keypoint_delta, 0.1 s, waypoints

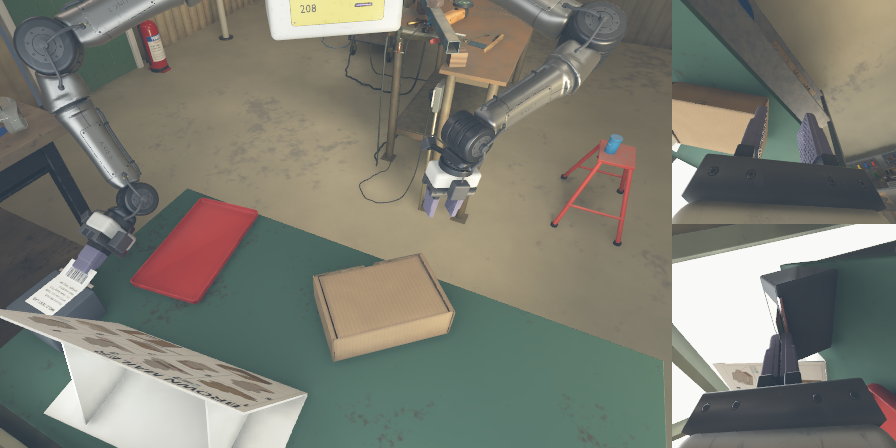R -520 678 576, -46 32 -83, 16 95 28, 0. L 216 615 681, -14 99 -3, 97 14 19, 40. Base. Camera 1605, -1 70 72, 100 1 0

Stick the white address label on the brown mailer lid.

R507471510499509504498501502 L500500501501499500501500500 B500500500
